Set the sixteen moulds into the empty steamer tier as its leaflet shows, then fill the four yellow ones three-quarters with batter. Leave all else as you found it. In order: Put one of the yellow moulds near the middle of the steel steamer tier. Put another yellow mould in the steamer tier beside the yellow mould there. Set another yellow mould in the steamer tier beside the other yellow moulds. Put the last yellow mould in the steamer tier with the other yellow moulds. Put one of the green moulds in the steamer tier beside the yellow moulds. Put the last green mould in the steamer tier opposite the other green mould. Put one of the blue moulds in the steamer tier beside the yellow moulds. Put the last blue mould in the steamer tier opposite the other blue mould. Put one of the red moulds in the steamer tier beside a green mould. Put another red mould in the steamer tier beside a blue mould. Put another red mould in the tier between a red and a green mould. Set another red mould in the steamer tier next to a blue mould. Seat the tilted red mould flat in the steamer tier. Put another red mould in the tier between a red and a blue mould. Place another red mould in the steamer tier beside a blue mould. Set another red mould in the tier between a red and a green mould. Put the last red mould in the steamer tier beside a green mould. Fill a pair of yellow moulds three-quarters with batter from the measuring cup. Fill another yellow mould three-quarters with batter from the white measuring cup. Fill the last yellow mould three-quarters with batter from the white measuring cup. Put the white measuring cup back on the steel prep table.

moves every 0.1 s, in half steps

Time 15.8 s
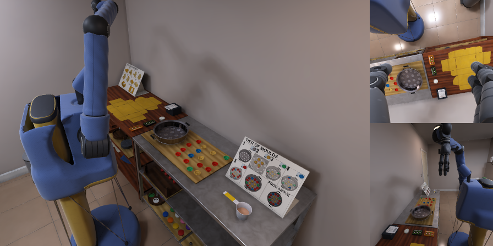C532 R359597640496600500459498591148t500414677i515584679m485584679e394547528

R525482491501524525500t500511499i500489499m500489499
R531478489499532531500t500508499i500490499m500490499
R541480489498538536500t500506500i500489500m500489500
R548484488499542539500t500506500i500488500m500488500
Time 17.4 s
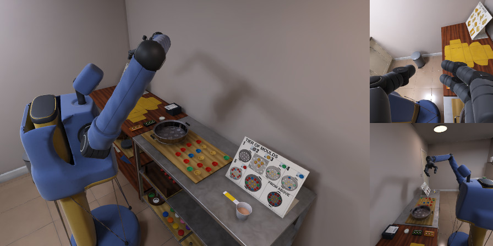C532 R419610625435557551574532559045t500459677i515526678m485526678e464560467

R605574462484548525500t500512500i500488500m500488500e573562406
R601578461484546523500t500512500i500495500m500495500e561560413
R600584459483544521500t500513500i500495500m500495500e550560417
R592584455482540516500t500513500e547564420
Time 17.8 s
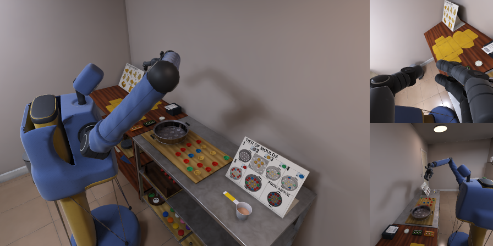C532 R443628616445553564581552527021t500475677i515518678m485518678e478574448

R587586452482538514500t500502499i500497499m500497499e535556426
R587590450482538514500t500507497i500492498m500492498e533558428
R583592449480536514500t500503499i500498499m500498499e532562433
R582594447481536512500t500510497i500494498m500494498e520552439
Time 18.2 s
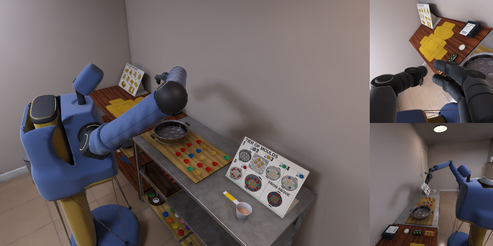C532 R463649605457555571577564497009t500481675i515513677m485513677e486588433

R578596446481534510500t500514495i500491496m500491496e524558440
R573594443479532510500t500499502i500503502m500504502e523558446
R573598439477532509500t500497502i500503501m500503501e518560447
R568594437480530508500t500493504i500508503m500508503e517562451
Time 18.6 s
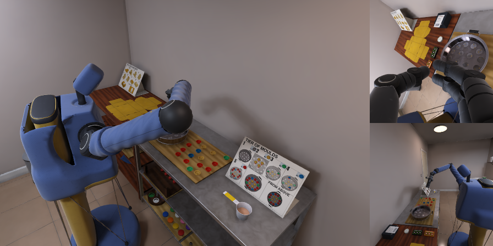C532 R480670592469562572567568470005t500485675i515512677m485513677e490600421

R566596437478528507500e515554454
R564596435478528507500e516560458
R558596433478528505500e513558460
R557596429476526505500e515564462
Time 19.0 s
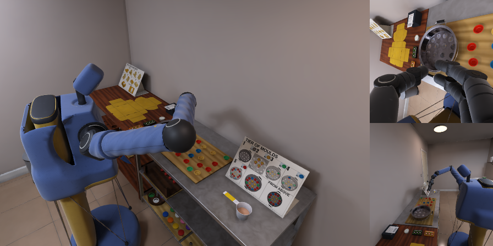C532 R495693576479571567554566447011t500483677i515516678m485516678e494614411

R556596427474526504500e511556468
R554598424474526504500e502538472
R552594424475524502500e499524477
R549592421475522502500
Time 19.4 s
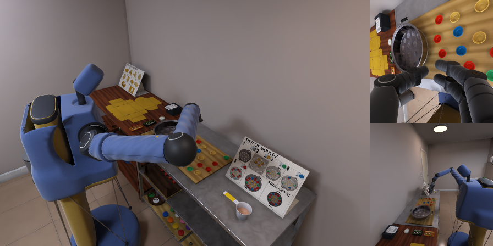C532 R507715559488581557539557428011t500483677i515516678m485516678e495624404

R547592418475522502500e507544479
R543588418473522502500e508542483
R541582419473520500500e505526489
R536576424475518501500
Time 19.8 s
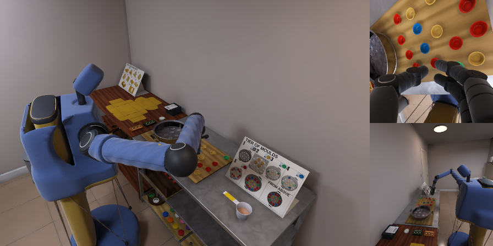C532 R517735540493590543525543414011t500483677i515516678m485516678e496632400

R529568429475516501500e510536492
R525560434478514499500e514558491
R524552442480512499500e514556491
R520544449482510498500e512548492
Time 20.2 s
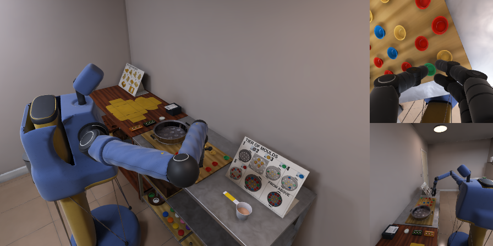C532 R522748525496595530516530406011t500483677i515516678m485516678e498642397

R513530462486508499500e507532495
R508520473490504500500
R503508488494502499500
R500500498
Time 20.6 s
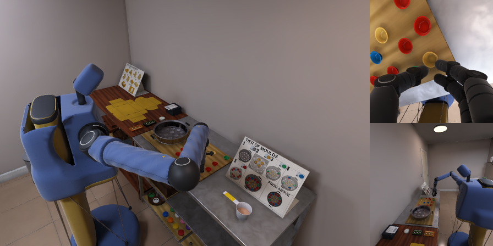C532 R524753519497597524513524404011t500483677i515516678m485516678e499646397

hold
hold
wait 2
R495496503
R495494503
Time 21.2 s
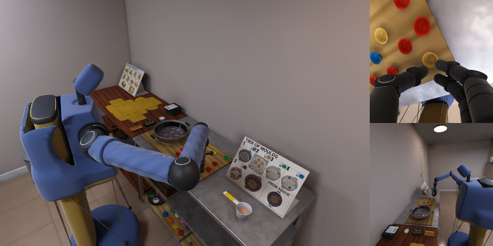C532 R524753519497597524513524404011t500483677i515516678m485516678e499646397

hold
hold
hold
R500514502
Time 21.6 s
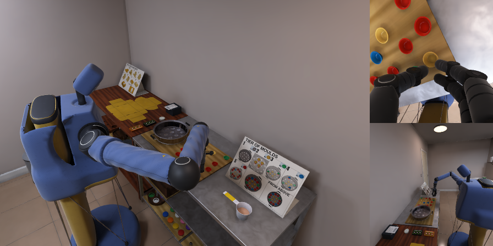C532 R524753520497597524513524404011t500483677i515516678m485516678e499646397

R501532504
R501540504
R500542502
R500540502
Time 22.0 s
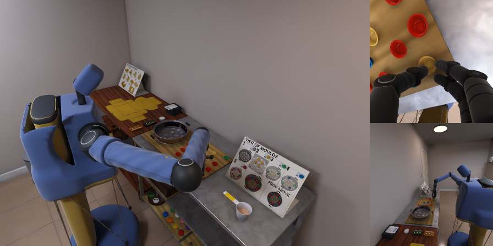C532 R525762520497597524513524404011t500483677i515516678m485516678e501649399

R498534502e505512503
R498524502
R497514503
R495512503
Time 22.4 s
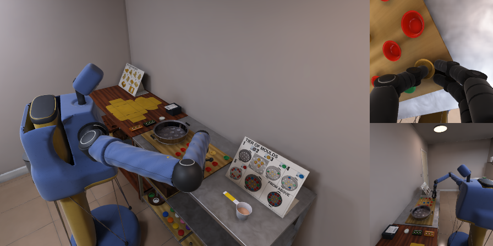C532 R525766520497597524513524404009t500483677i515514677m485514677e502650400

hold
Ri500503502
Rm500503502
Rt500504500i500500502m500500502
Rt500505500i500498502m500499502
Rt500505500m500498502
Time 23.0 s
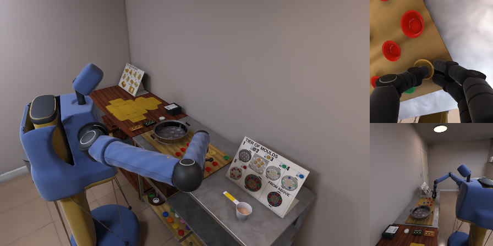C532 R525767520497597524513524404003t500486677i515511677m485512677e502651400

Rt500505500i500498502m500498502
Rt500505500i500498502m500498502
Rt500501500i500498502m500498502
Rt500503498i500501500m500501500
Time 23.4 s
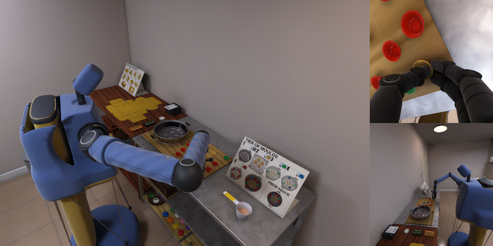C532 R525767520497597524513524404000t500489677i515507678m485508677e502651400

Rt500506497i500500499m500500499
R495502503
R496474501i500499500m500499500
R496442501m500498500
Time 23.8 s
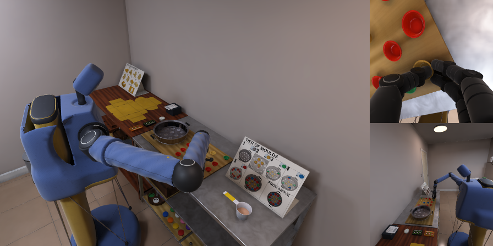C532 R525765520497597524513524404000t500490676i515509677m485509677e502650400

R492414508e487468493
R490404518e491458504
R480414545i500497499m500497499e505456530
R469434571e521458554
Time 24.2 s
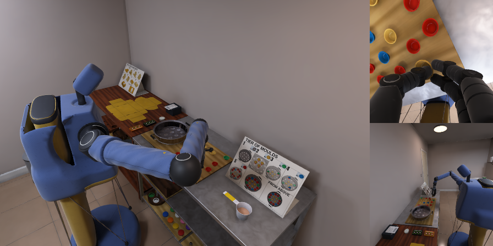C532 R523747525497597524513525404000t500491676i515509677m485509677e501642402

R462456588e531462573
R458472595e533468579
R455484597e534474586
R455490597e533482590
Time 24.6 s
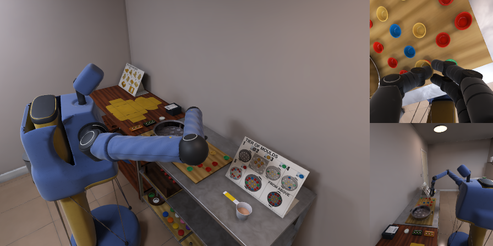C532 R515741545497597523513524404000t500491676i515508677m485508677e508633420

R455494598e531484591
R457496599e528486595
R457494597e524486594
R455494598e521488597
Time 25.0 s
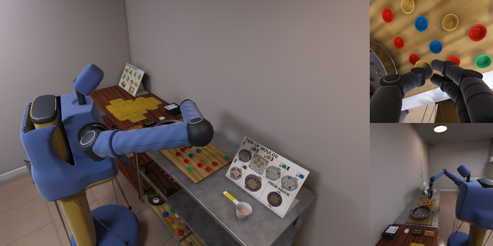C532 R506740566497597523513524404000t500491676i515508677m485508677e514628442

R455494598e517490598
R455494597
R455494597t500503499i500496499
R455496597
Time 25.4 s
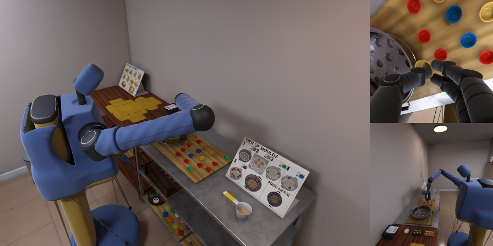C532 R497739588497597524513524404000t500490676i515508677m485508677e517625466

R457496597e500492598
R457494599
R455494598
R455494597
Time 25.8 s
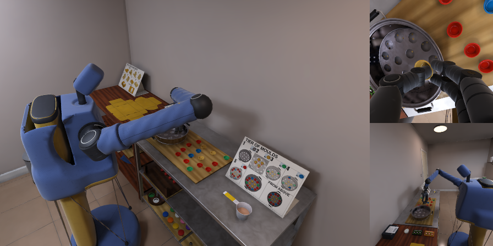C532 R488738609497597523513524404000t500490676i515508677m485508677e516624489

R455494597e486502599
R455498597e482502598
R458508595e480510596
R462522588
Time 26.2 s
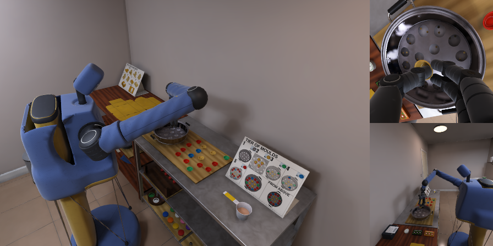C532 R479739631497597523513524404000t500490676i515508677m485508677e512624511

R472546561
R482566533
R493564511
R498546502
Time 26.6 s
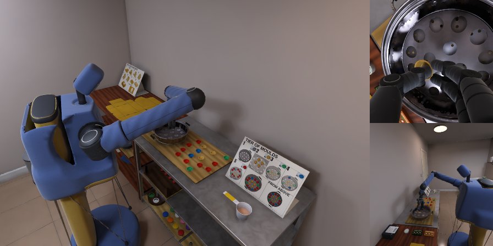C532 R475751640497597524513524404000t500490676i515508677m485508677e512632523

R496522499
hold
hold
hold
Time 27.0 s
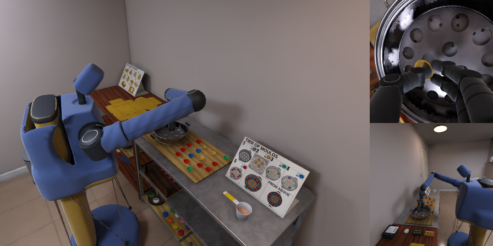C532 R475754640497597524513524404000t500490676i515508677m485508677e513634523

hold
hold
R498500500
hold
R498498500
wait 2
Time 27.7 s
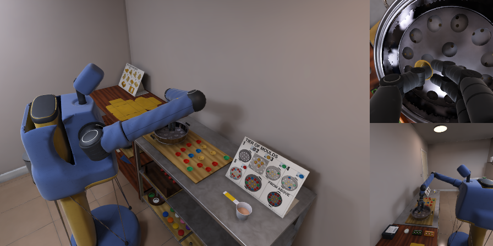C532 R475754640497597524513524404000t500490676i515508677m485508677e513634523

hold
R500510508i500497498m500496498
R501524515
R500530516
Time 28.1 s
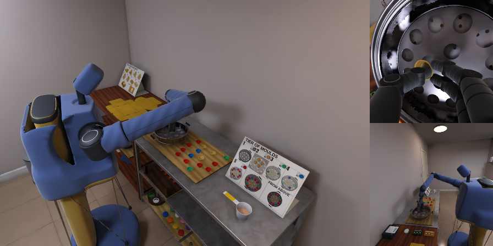C532 R476758641497597524513524404000t500490676i515508677m485508677e513636525

R499528512e498516518
R499524506e499514512
R497516503
R498508502
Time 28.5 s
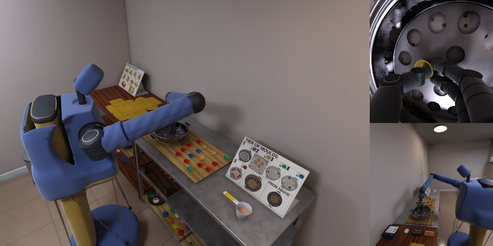C532 R476763643497597524513524404000t500490676i515508677m485508677e513639527

hold
R498498500
hold
Rt500502499m500498499
R498498502t500501500i500499500m500499500
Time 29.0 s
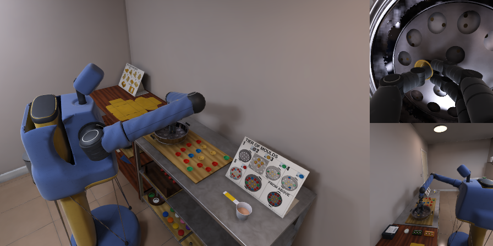C532 R476763643497597524513524404000t500490677i515508677m485508677e513639527

Rt500499500i500501500m500501500
Rt500498500i500502500m500502500
Rt500497500i500504500m500504500
Rt500496500i500505500m500505500
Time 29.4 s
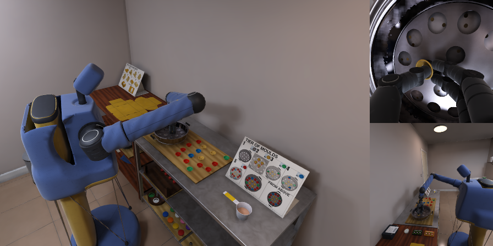C532 R476763643497597524513524404001t500487677i515511677m485511677e513639527

Rt500495500
Ri500504501m500503501
Rm500502501
Rm500502501
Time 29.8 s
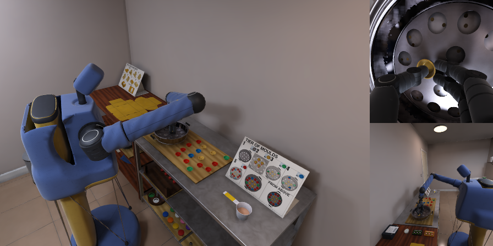C532 R476763643497597524513524404009t500483677i515515678m485515678e513639527

R498494502
R498474502i500501500
R498448500
R498424500
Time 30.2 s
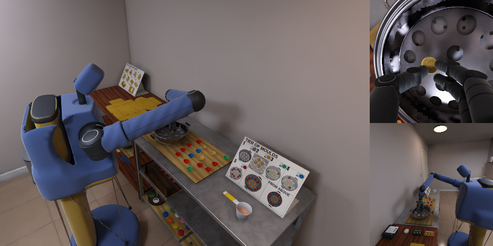C532 R476756643497597524513525404010t500483677i515516678m485515678e512636526

R501414494
R520412482
R539428464e502458445
R559456448e512474431
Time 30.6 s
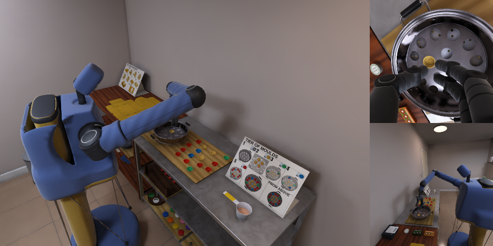C532 R482739637497597525513525404010t500483677i515516678m485515678e511626517

R570484436
R575500431
R573504432
R573502432
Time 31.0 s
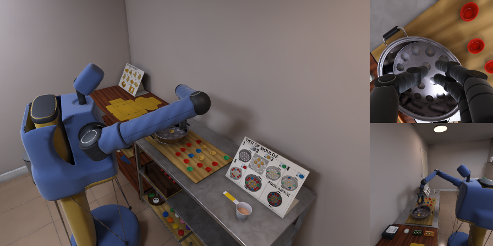C532 R499739622497597525513525404010t500483677i515516678m485515678e516626499

R572502434e513504427
R573502433
R573502433
R575504431
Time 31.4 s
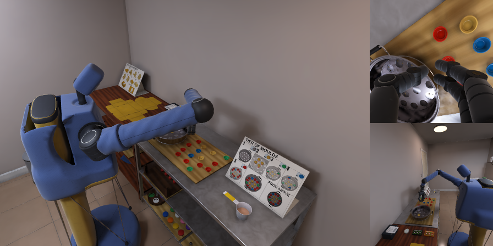C532 R516740606497597525513525404010t500483677i515516678m485515678e518627482

R575502433e504508435
R575502433e502506439
R572502434e501508441
R573504432
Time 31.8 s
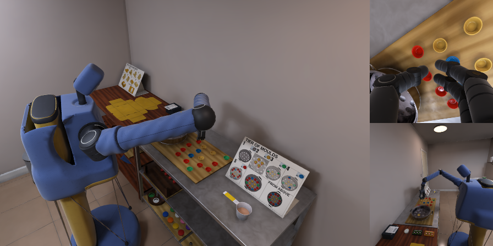C532 R532741591497597524513525404010t500483677i515516678m485515678e519628468

R573506432
R573512432
R570520436
R562532444e503522468
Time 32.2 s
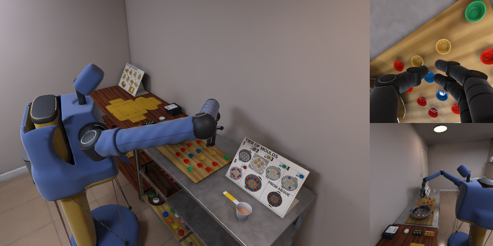C532 R549745576497597524513525404010t500483677i515516678m485515678e519632456

R547542457e504524480
R526542475
R511538488
R501520496
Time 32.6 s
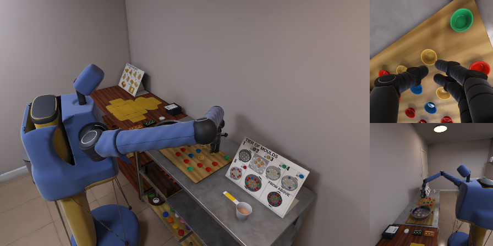C532 R554755571497597524513524404010t500483677i515516678m485515678e520636453

hold
hold
R498496502
hold
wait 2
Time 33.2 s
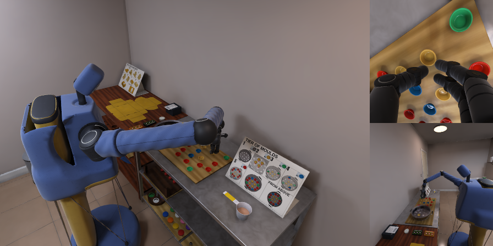C532 R554755571497597524513524404010t500483677i515516678m485515678e520637453

hold
R495496503
hold
R498496502
hold
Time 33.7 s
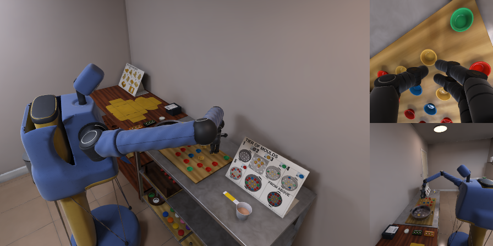C532 R554755571497597524513524404010t500483677i515516678m485515678e520637453

R503506503
R513522505
R515534507
R511540507
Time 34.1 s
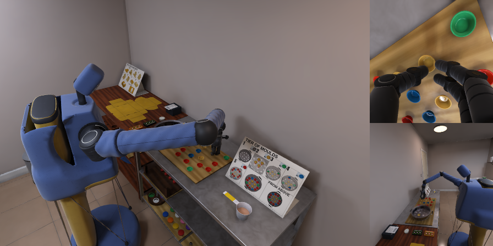C532 R557760573497597524513524404010t500483677i515516678m485515678e521640455

R505538503
R500530502
R498518502
hold
